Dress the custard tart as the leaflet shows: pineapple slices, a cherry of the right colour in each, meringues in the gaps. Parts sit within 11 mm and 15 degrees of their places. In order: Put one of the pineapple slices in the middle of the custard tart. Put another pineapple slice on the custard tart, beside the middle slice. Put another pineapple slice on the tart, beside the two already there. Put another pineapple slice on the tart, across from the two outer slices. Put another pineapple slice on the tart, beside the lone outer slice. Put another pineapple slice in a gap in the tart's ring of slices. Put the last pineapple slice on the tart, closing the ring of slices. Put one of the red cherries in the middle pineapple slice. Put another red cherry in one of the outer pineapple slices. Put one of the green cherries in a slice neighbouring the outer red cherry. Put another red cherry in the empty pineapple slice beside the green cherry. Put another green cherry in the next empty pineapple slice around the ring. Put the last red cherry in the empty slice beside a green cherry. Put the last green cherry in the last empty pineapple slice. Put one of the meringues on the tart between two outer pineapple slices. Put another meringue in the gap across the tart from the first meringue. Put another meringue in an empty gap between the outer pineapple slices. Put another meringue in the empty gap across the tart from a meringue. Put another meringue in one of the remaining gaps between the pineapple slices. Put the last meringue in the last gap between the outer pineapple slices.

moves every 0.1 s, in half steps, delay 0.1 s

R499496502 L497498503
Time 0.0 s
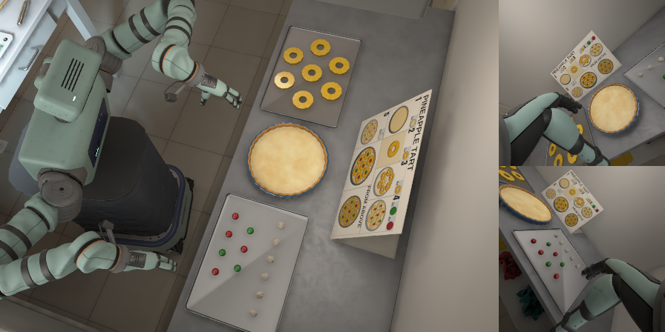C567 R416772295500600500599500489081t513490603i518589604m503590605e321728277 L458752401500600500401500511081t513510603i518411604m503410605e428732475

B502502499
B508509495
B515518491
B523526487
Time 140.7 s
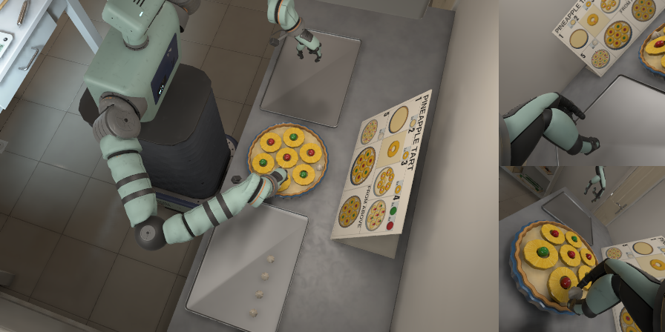C567 R494806363501600499565500576011t512522604i513555605m505537559e414764314 L524790464500600500405500532024t513486605i513435606m505463562e482728542

R455496590502470501500
R455498590502470501500
R457502588502470501500
R460508578502474501500
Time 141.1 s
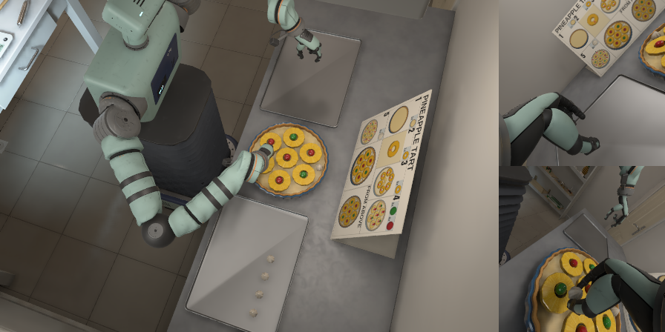C567 R485806382500600499547500588011t512522604i513555605m505537559e418766316 L524790464500600500405500532024t513486605i513435606m505463562e482728542

R466510565502478501500
R475514547500482500500
R484516529500488500500
R491508514503494500500
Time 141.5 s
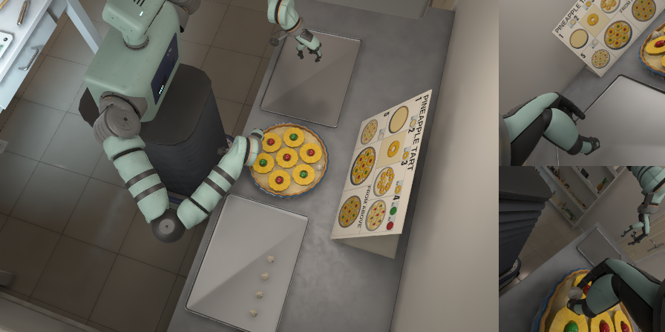C567 R479809395500600499533501594011t512522604i513555605m505537559e422770320 L524790465500600500405500532024t513486605i513435606m505463562e482728542

R496500505
R497498500500500500500
R498498499
R500500500
R500510500
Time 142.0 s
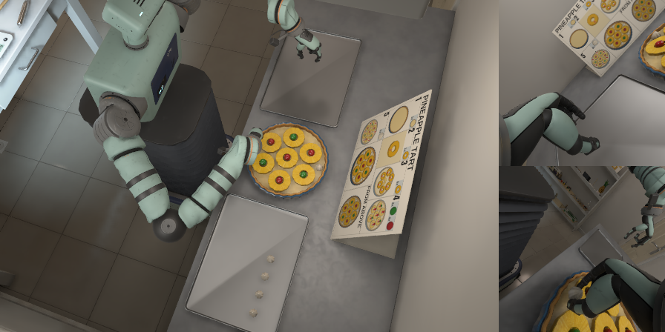C567 R478810396500600500531500595011t512522604i513555605m505537559e423771320 L524790464500600500405500532024t513486605i513435606m505463562e482728542

R497520500
R497522500
R497518500
R497508500
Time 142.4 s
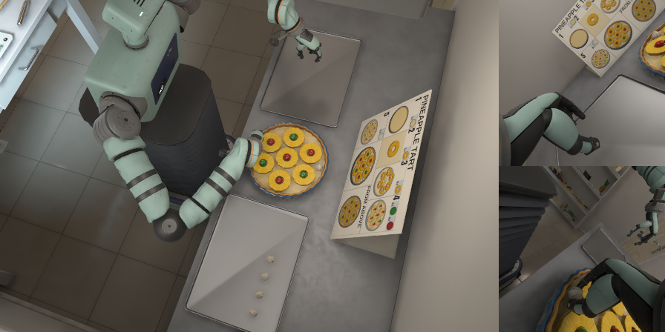C567 R478815396500600500531500595011t512522604i513555605m505537559e422773321 L524790464500600500405500532024t513486605i513435606m505463562e482728542

hold
hold
R498498499t500501500i500499500
R498500499t500499500i500499500
Ri500501500
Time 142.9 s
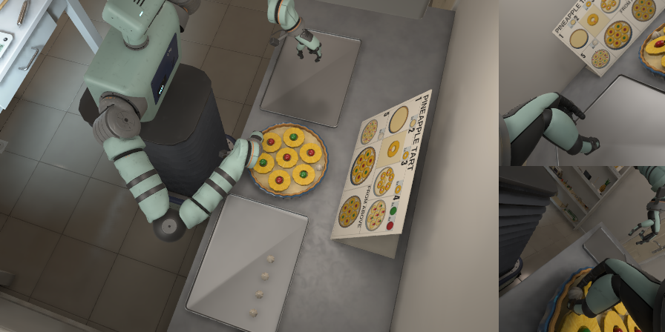C567 R478816396500600500531500595012t512522605i512555605m505537559e422774321 L524790465500600500405500532024t513486605i513435606m505463562e482728542

Rt500498500i500502500
Rt500498500i500503500
R499494502t500497500i500504500
R499476502t500496500i500505500
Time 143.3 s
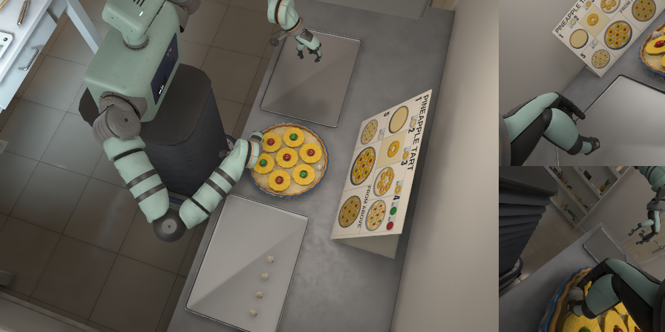C567 R478816396500600500531500595014t512520605i513556605m505537559e422774321 L524790464500600500405500532024t513486605i513435606m505463562e482728542

R498458496500502500500t500497500i500503500
R500456474500510500500t500499500i500502500m500500501
R504462447500518500500m500500502
R507472418500526500500
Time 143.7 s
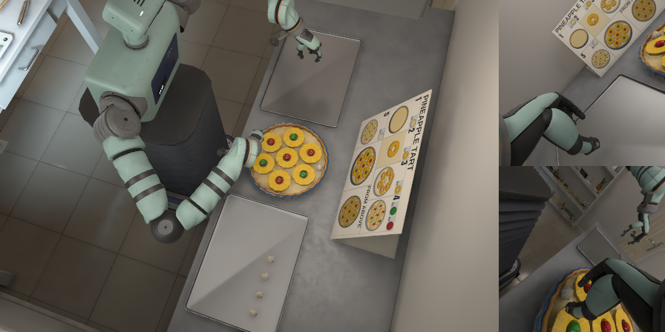C567 R479808392500600500536500593019t512517605i513561605m505537560e422770319 L524790465500600500405500532024t513486605i513435606m505463562e482728542

R508482401500532500500m500500502
R510488395500534500500
R512492394500532500500
R510496392498532499500
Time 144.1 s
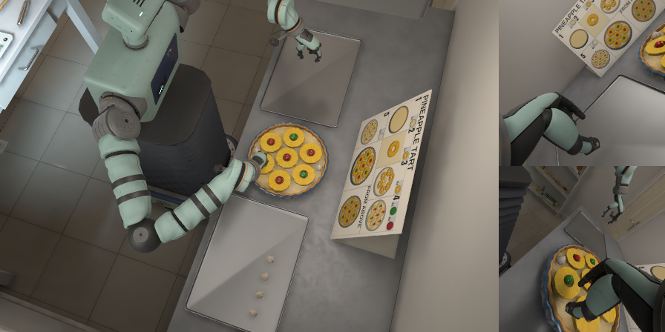C567 R481805373500600501555500584019t512517605i513561605m505536562e409762312 L524790464500600500405500532024t513486605i513435606m505463562e482728542

R510500395498534499500
R510502395497534500500
R510502392499532502500
R512504394500532500500
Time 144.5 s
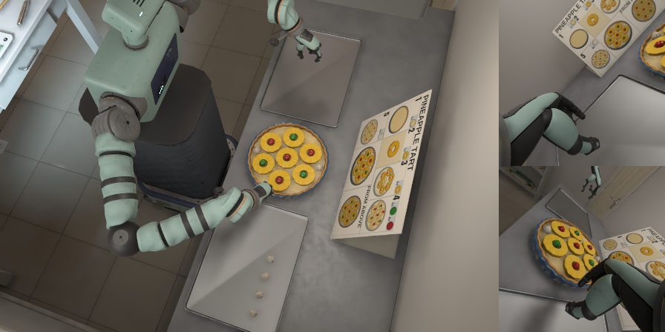C567 R484806347500600500576500565019t512517605i513561605m506536562e399757309 L524790464500600500405500532024t513486605i513435606m505463562e482728542

R510508395498534499500
R509510397498534499500
R511512398498532499500
R510514408497530500500
